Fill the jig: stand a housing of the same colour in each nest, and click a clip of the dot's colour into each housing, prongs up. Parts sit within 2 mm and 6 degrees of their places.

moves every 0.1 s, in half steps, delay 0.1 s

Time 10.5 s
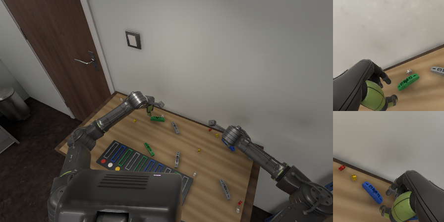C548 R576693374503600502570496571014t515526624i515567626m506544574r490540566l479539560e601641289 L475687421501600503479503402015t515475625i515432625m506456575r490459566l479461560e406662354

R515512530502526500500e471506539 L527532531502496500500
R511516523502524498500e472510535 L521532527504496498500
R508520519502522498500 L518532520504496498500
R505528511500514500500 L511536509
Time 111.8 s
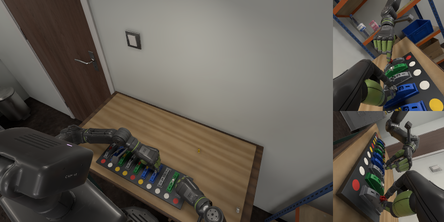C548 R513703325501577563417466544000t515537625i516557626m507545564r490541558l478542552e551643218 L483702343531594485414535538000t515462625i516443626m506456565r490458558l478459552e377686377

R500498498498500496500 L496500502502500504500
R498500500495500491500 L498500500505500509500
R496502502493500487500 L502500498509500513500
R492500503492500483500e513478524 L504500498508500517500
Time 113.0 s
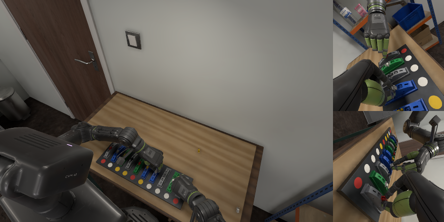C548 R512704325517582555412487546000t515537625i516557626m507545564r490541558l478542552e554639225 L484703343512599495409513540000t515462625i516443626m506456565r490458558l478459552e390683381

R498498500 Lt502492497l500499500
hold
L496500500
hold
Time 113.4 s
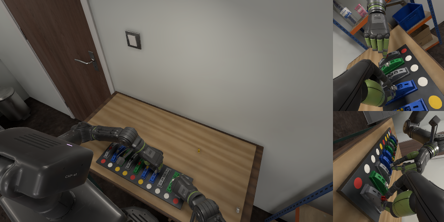C548 R512704325517582555412487546000t515537625i516557626m507545564r490541558l478542552e554639225 L484703343512599495409513540000t515463624i516443626m506456565r490458558l478459552e390683381

hold
Rt502507498r500501499 L496498500t501492498
Rt501503499i501497499 Lt501497499i501503499
Rt500499500i500501500r500499500 Lt500501500i500499500
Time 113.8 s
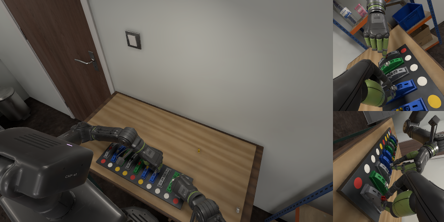C548 R512704325517582555412487546000t515537625i516557626m507545564r490542557l478542552e554639225 L484703343512599495409513540000t515463625i516443626m506456565r490458558l478458552e389683381

Rt500498500i500503500r500499501 Lt500502500i500497500
Rt500496500i499505500 Lt500504500i499496500
Rt500492499i499507499m500499503r500500502l500499502 Lt500507500i499493500m500500502r500500502l500501502
Rt500494500i499505500m500498504r500499504l500498504 Lt500505500i499495500r500501504l501502503
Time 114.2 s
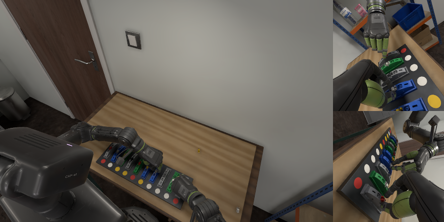C548 R512704325517582555412487546004t515534625i516561626m507545564r490541558l478541552e554639225 L484703343512599495409513540003t515466625i516440626m506456565r490458558l478458552e389683381

Rt500497500m500498505r500499504l500500503 Lm500501507l500501502
Rm500498504r500500504l501499504 Ll501502503
Ri500499500m500499503r500501503l501499503 Lm500499504r500500502l501502503
R498496500r500500502l501499503 Lm500500502l501501503
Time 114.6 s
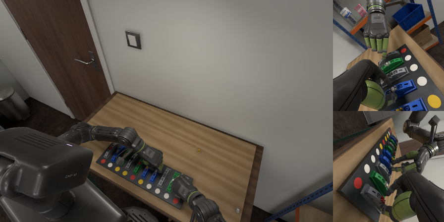C548 R512704325517582555412487546009t515529625i515565626m507542570r490540563l478540557e554639225 L484703343512599495409513540009t515470625i515435626m506457571r490459562l479461556e389683381

Rm500500502r500500502 Lm500500502r500500502
L498496500m500500502r500500502
R498496500m499501502 Lm500500502r500500502l500500501
R498494500 L498494500
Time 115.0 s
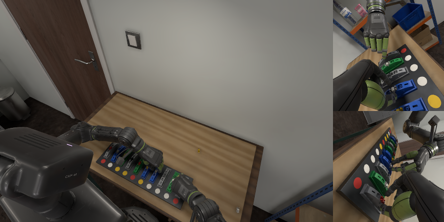C548 R512703325517582555412487546008t515529625i515564626m507541572r490541565l479539559e554638225 L484703343512599495409513540009t515470625i515435626m507457573r490459564l479461558e389683381

R498484498 L500484500r500501501l500499501
R502472496498500500500m500501501 L504472502
R521470494492500501500m500501501 L517470510500496502500
R540472488485498504500m500501501 L534472520502492502500
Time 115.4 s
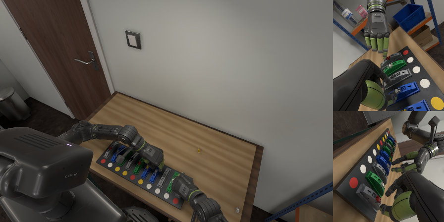C548 R513700324517583554412488546009t515529625i515564626m506543573r490541566l479539559e554638224 L485699343512599495409513540009t515470625i515435626m507457574r490460566l479461560e391682382

R561480481481494506500 L555482532502492502500
R576490472479494508500 L572492542500492502500
R584496469477494507500 L581498548500490502500
R586496470477494507500 L583498548502490502500
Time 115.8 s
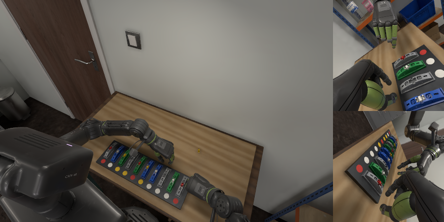C548 R527697319511590542411490544009t515529625i515564626m506543574r490541566l479539559e552636219 L498696351510599496407511534009t515470625i515435626m507457574r490460566l479461560e402679383

R586496470477494507500 L581498548502490502500
R584496469477494505500 L581498550502490502500
R584498469477494505500 L581498550502490500500
R584498469477496505500 L581498548502490500500
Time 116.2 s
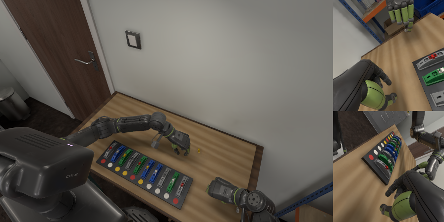C548 R547696312504596527409492541009t515529625i515564626m506543574r490541566l479539559e552635220 L517696362507600497404508527009t515470625i515435626m507457574r490460566l479461560e417675382

R582498471477496505500 L577498547504490500500
R578500473477494507500 L573498545504490500500
R563508477477494505500 L560506537502490500500
R546522483481496504500 L545520527502492500500
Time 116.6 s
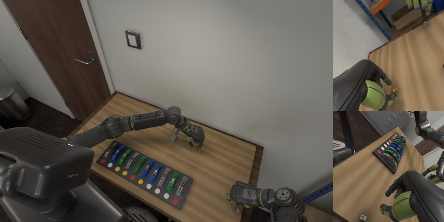C548 R565697305497599511408493538009t515529625i515564626m506543574r490541566l479539559e555635229 L534696371506600498402506520009t515470625i515435626m507457574r490460566l479461560e432668378

R529538489486496502500e511500544 L528538519502494500500
R515552494492498501500e510504539 L515552510
R504542496 L504542504
R498518496498500498500 L498518502
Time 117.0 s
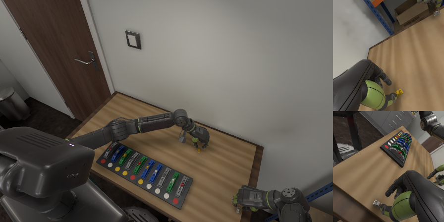C548 R571706303494600502407494537009t515529625i515564626m506543574r490541566l479539559e558636238 L540706375504600499402505517009t515470625i515435626m507457574r490460566l479461560e439667373

hold
hold
R498496502500500500500
R498498502
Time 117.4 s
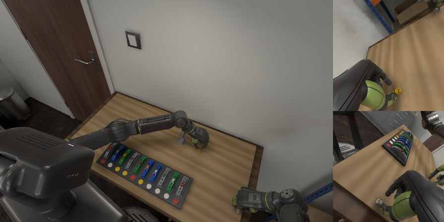C548 R571707303495600502407495537009t515529625i515564626m506543574r490541566l479539559e558637238 L540706375505600499402505517009t515470625i515435626m507457574r490460566l479461560e439668372

R498500500 L498500500
R498506498500498500500 L498506498
R496514498 L496514496
R496516498500498500500 L496518496e500502498
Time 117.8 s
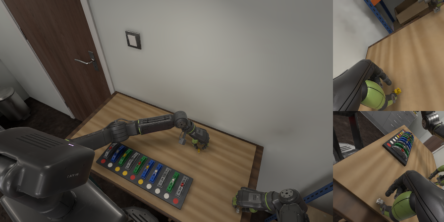C548 R571709303495600502407495536009t515529625i515564626m506543574r490541566l479539559e558637239 L540708375505600499402505517009t515470625i515435626m507457574r490460566l479461560e439669372

R498516500t500506500i501493500 L496518498t500494500i501507500e500498500
R498512500 L498512502e502496500
R498506500t500506500i501493500 L498506502t500494500i501507500e502500498
Rt500506500i501493500 L496500500t500495500i501507500
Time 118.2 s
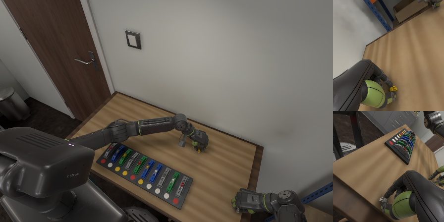C548 R571712303495600502407494535001t515534625i516558626m506543574r490541566l479539559e558638240 L540712375505600499402505517001t515465625i516441626m507457574r490460566l479461560e439669372

Rt500506499i501493499 L496498498t500495500i501507500
Rt500504499i500495498 Lt500496499i501506498
Rt501508497i501491496m500500497r500500498l500500498 Lt501492497i501508496m500500497r500499498l500500498
Ri501495497r500500497 Lr500500497
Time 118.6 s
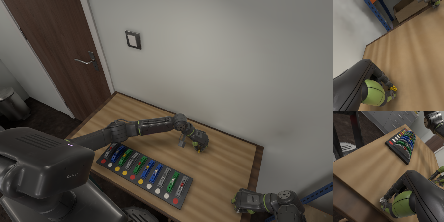C548 R571712303495600502407494535000t515534625i516554626m506543574r490541566l479539559e558639240 L540712375505600499402505517000t515464625i516444626m507457574r490460566l479461560e439669372

R496492500m500500497l500500497 L498492500t501489497i502510497m500500497l501500497
R496472500m500500497r500500497 L498472500t501490497m500500497r500500497
R494450501i501493497m500500497r499500497l501501498 L492448499i501511497m500500497r500500497l501500498
R477436507502502502500m500500497l501501498 L474434495498502498500m500500497l500500498
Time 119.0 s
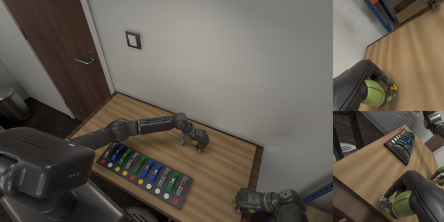C548 R571709303495600502407495535000t515536624i516556626m506543570r491541562l479539556e558638239 L540708375505600499402505517000t515463625i517444626m507457570r491460562l479461556e439668373

R458434515504504504500m500500497r500500497l500501498 L453434491498504496500m500500497r500500497l500500498
R437450525503504506500 L429452488497508494500
R422470533503504506500m500500497r500501498l500500498 L409472483497508492500m500500497r499499498l500499498
R413486538503504508500e500494496 L399488482497508494500
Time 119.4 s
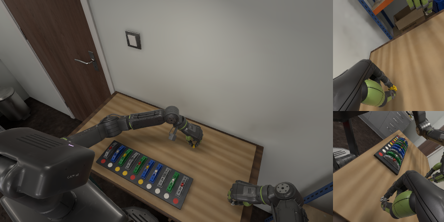C548 R561697307492600504408491537000t515536624i516556626m506544566r490541559l479541554e557635235 L528697372509600498403509521000t515463625i516444626m507457567r491460559l479460554e429668379

R409496538505504509500e502494500 L395496482495510493500
R407498538505506509500e504500504 L396500480495510493500m500499499r500498499l500499499
R407498536505506509500e503506508 L396502478497510494500
R407498536505504509500e504504515 L396500480497510494500
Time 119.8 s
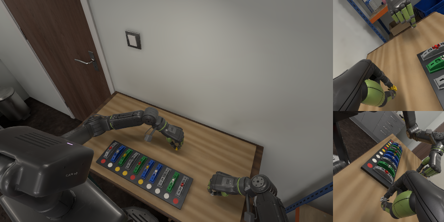C548 R541696316486599507410484541000t515536624i516556626m506544565r490541558l479540553e557634235 L506696369515599495405516526000t515463625i516444626m507456564r490458558l478459552e407675385

R407498538505504509500e504504519 L394500480495510493500
R407498540505506507500e505504527 L396500480495510491500
R407498538505506507500e506502531 L395500482495508491500
R407496536505506509500e504502539 L395498482495508493500
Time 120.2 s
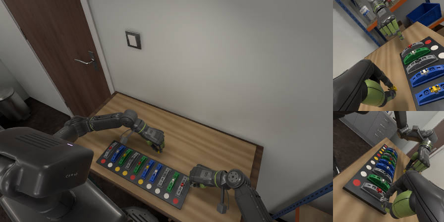C548 R520697324481598510412478543000t515536624i516556626m506544565r490541558l479540553e558635239 L484696364521597491408522533000t515463625i516444626m507455564r490458557l478459552e384677385

R409496536505504509500e505502545 L398498480497510494500
R413498534505504509500e507502547 L404500481497510494500
R424500531505506509500 L413502484497510494500
R441504523505504507500 L431504488497508494500
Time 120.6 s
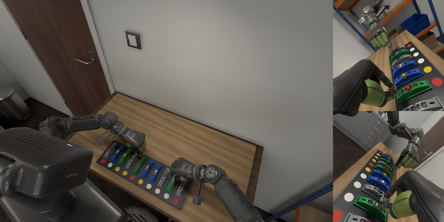C548 R501696332475596514416472546000t515536624i516556626m506544565r490542558l479540553e559635248 L462696361525596488412528538000t515463625i516444626m507455564r490458557l478459552e359672380

R456510515504504504500 L451510490496506496500
R473514509502502504500 L471516493498504498500
R487516505 L486516496
R496510502 L494510497
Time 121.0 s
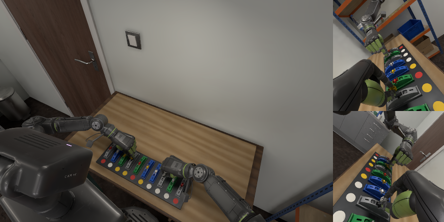C548 R492699336472595516418468547000t515536624i516556626m506544565r490542558l479540553e559637255 L453699359528595486414532541000t515463625i516444626m507455564r490458557l478459552e345665375

R500502498502502500500
hold
L500498498
hold
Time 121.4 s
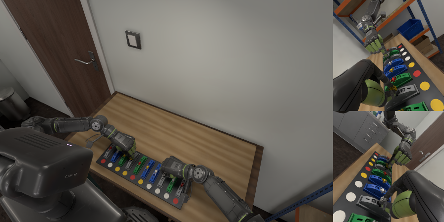C548 R492700336472595517418468547000t515536624i516556626m506544565r490542558l479540553e559638255 L453700359528595485414531541000t515463625i516444626m507455564r490458557l478459552e345665375

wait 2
R500500496 L502498498
hold
R500498498
hold
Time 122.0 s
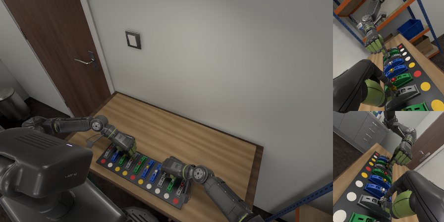C548 R493700336472595517418468547000t515536624i516556626m506544565r490542558l479540553e559639255 L453700359528595485414531541000t515463625i516444626m507455564r490458557l478459552e345666375

hold
R498502500498500496500 L496502498500500498500
R496506500497502492500 L494506499500498496500
R496508500497504494500 L494508499500496496500
R498506500498502496500 L496508498
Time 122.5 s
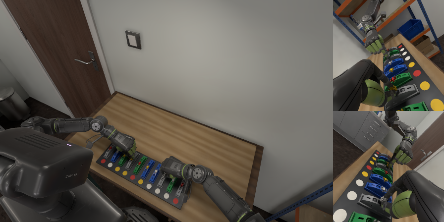C548 R492701336475596516417471548000t515536624i516556626m506544565r490541558l479540553e559637257 L453701359529595486414532540000t515463625i516444626m507455564r490458557l478459552e344665374

R500504498 L498504498
R502502496 L498502500
R504502496 L496500500500500502500
R504500496500500498500 L496500500502500504500
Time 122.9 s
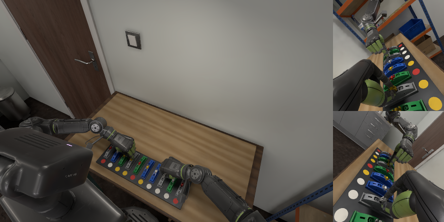C548 R492703336477596515417473549000t515536624i516556626m506544565r490542558l479540553e559636257 L452702359530594486414533539000t515463625i516444626m507455564r490458557l478459552e343665373

R500498498497500494500 L498500498503500506500
R496500500493500487500e497464530 L500500496507500513500
R492500501492500483500 L504500496508500517500
R490500503490500481500 L506500497510500519500
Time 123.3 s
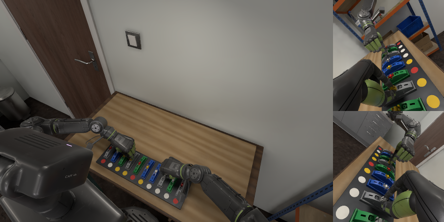C548 R493703335482598512416478550000t515536624i516556626m506544565r490542558l479540553e559633260 L451703359525596488412527540000t515463625i516444626m507455564r490458557l478459552e345665374

R490500503490498483500 L506500497510500517500
R492498503493498487500 L505500494509500513500
R496498500497500492500t502508497i501493498m500501500r500501499l500501499 L503498494505500509500
R498498498498500496500 L500498496
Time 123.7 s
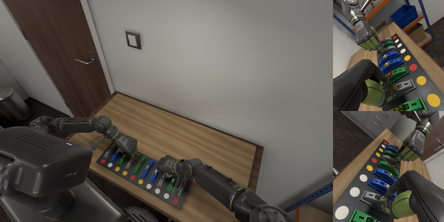C548 R492704336495600506414493550000t515536624i516556626m506544565r490542558l479540553e557623270 L453703359512599495410513541000t515463625i516444626m507455564r490458557l478459552e351668378

L500498498
hold
Rt502506498 Lt502491498i502510497
Rt501503499i501496499 Lt501496499i501505499
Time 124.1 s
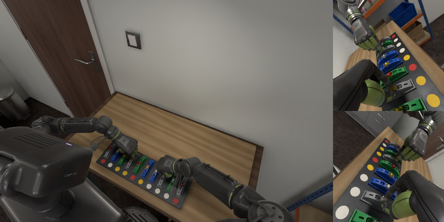C548 R492704336497600505414495550000t515537624i516556626m506545565r490542557l478541552e556622271 L453703359511599496410511542000t515463625i516444626m507455564r490458557l478459552e352669378

Rt499500500i500501500 Lt500501500i500499500
Rt500498500i500503500 Lt500502500i500498500
Rt500496500i499504500 Lt500504500i499496500
Rt500493500i499508499m500500502r500500502l500499502 Lt500508499i499491499m500500502r500500502l500500502
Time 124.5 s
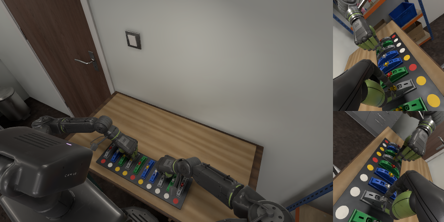C548 R492704336497600505414495550001t515535624i516558626m506545565r490542557l478541552e556622271 L453703359511599496410512542001t515465625i516443627m507455564r490458557l478459552e352669378

Rt500495500i499506499m500499505r500499504l500500503 Lt500506499i499493499m500499504r500501504
Rt500498500i499503500m500500504l500499503 Lt500502499m500500505l501503503
Rm500499506l501498503 Li500499500m500499504l500501503
Rm500500505r500500502l501498503 L500496498t500499500m500502505r500500502l500500503
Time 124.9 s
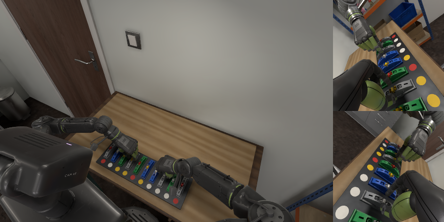C548 R492704336497600505414495550009t515530624i515564625m506544569r490541560l478541554e556622271 L453703359511599496410512542011t515471624i515435626m507455568r490459561l478459554e352669378

R498496498m500499504l501499504 Li500501500r500500502l500500503
Rm500500502r500500502 L500496498m499501504r500500502
R500494498r500500502 L498494498r500500502
R498486500r500500502 L496486500r500500502l501500501
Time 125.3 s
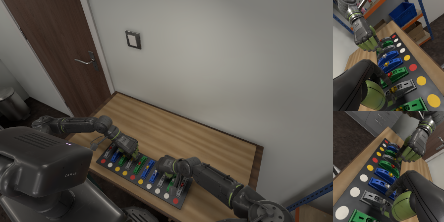C548 R492703336497600505414495550008t515530624i515564626m506543574r490541563l479539559e556622271 L453703359511599496410511542009t515471624i515436626m507457573r490459563l478460558e353669378

R496472500502500502500 L494474501
R489466505503500506500r500499501 L479470510496500496500r500501501
R479470510507498513500r500499501 L455472521493502489500r500501501
R466480516508496519500 L432480534492504485500
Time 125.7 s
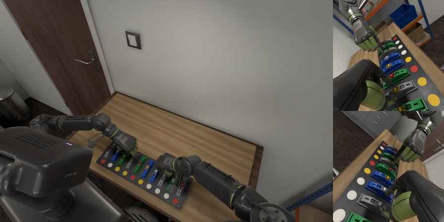C548 R491699337494600506414492550009t515530624i515564626m506543574r490541565l479539559e556621269 L451698360512599495410513541009t515470624i515436626m506457574r490459565l479460559e350665378

R455490523510496521500r500500501 L417490543492504483500
R451496527510498521500 L412496546490504483500
R455498525510498521500 L416498547490504485500
R463498520510496519500 L429496540492504485500
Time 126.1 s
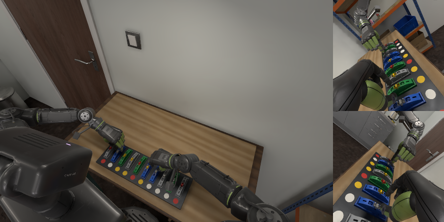C548 R481696342479597512415476547009t515530624i515564626m506543574r490541566l479539559e557629272 L434696369524596488414527543009t515470624i515436626m506457574r490460566l479460559e332641370

R474500513508496515500 L446496530494504485500
R483498508507498511500 L466496518497502490500
R492498501503500506500 L485496506498502496500
hold
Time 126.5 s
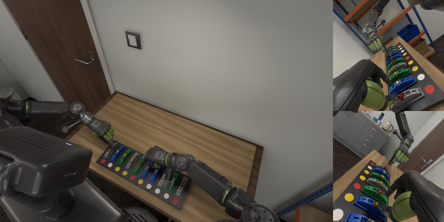C548 R474696346468593517417464543009t515530624i515564626m506543574r490541566l479539559e557639274 L422695376533593483418537543009t515470624i515436626m506457574r490460566l479460559e329626366

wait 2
L500498496
hold
R502498496
hold
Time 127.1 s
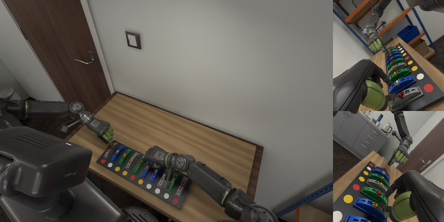C548 R474696346467593517418463543009t515530624i515564626m506543574r490541566l479539559e557640273 L421695376533593482418538543009t515470624i515436626m506457574r490460566l479460559e329626366

hold
hold
Lt503499500i500497500
Lt525487498i499481501m500501511r500500502l500501501
Lt545469486i500450493m498474544r498493531l500502511
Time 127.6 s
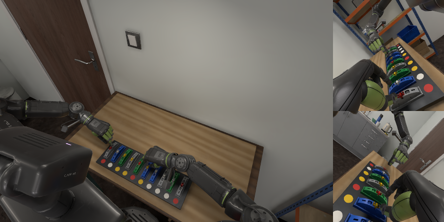C548 R474696346467593517418463543009t515530624i515564626m506543574r490541566l479539559e557640273 L421695376533593482418538543010t518470624i515434626m506457575r490460566l479461559e329626366

Lt546453470i508434478m497423546r494454554l493483538
Lt522446458i507447474m497394511r491410537l483441540
Lt495453462i509471479m501418482r490407500l480422515
Lt489473478i506489489r500446482
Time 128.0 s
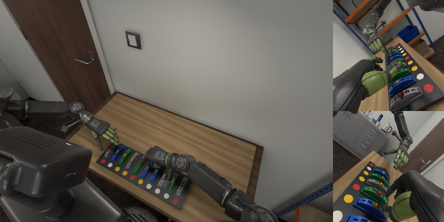C548 R474696346467593517418463543009t515530624i515564626m506543574r490541566l479539559e557640273 L421695376533593482418537543035t569415589i521364605m503367618r482393621l467425605e329626366

Lt493490491i503500501m501496497l497476487
Lt498504504i496521518m500521515r503500500l500492493
Lt496519512i491554529m499567520r502535516l502512507
Lt486533513i492577522m501596486r505582503l510554510
